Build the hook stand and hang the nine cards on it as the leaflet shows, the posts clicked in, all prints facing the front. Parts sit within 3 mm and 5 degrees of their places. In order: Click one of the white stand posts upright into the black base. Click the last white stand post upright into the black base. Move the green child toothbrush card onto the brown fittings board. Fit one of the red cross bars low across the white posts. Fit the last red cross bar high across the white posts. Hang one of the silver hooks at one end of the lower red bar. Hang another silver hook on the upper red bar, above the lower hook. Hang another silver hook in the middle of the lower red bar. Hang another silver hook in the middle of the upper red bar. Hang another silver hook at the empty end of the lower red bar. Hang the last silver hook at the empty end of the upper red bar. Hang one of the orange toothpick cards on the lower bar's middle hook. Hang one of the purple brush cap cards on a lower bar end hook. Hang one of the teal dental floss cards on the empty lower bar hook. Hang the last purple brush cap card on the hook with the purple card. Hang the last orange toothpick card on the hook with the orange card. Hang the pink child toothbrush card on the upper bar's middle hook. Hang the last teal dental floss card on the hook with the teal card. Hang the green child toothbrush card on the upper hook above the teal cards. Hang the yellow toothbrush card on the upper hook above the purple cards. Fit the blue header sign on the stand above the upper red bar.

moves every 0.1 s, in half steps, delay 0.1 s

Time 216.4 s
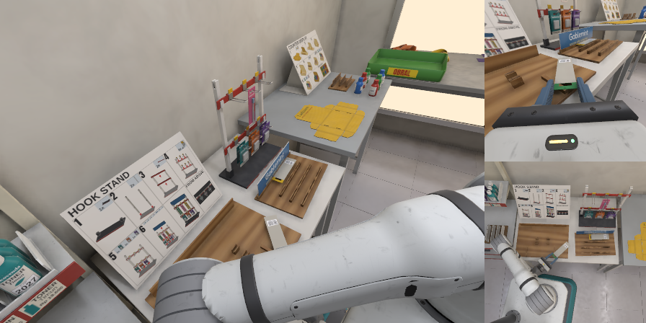C540 R515664339482517597598501518045e477576277

R500464500
R500456500
R500454500501504504500
R501460502500508512500
R502466503504510517500
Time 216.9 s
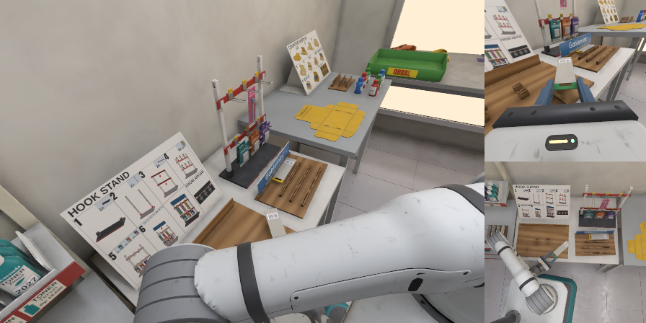C540 R515654339483517597599503516045e475567276

R503470505504514521500
R504468509505518526500
R502466513506520527500
R502468518506522527500
R502470518504524528500
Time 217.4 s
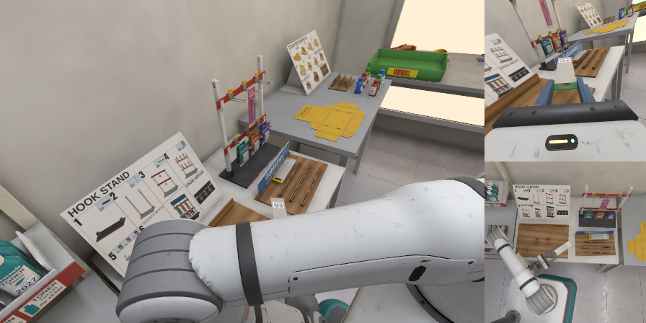C540 R516644342497510599596527500045e474557281

R503470519505524530500
R503470519507524529500
R503472519507524529500
R503474519507524529500
R504474521507524529500
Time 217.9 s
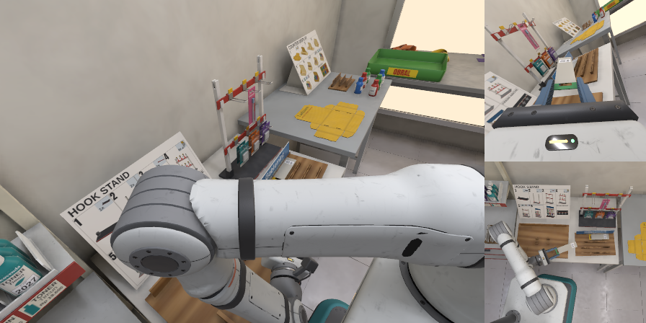C540 R516637347516508598585550483045e474548289

R504474521508524531500
R503474519510522530500
R503474519509522528500
R504474521509524528500
R503476522510524527500
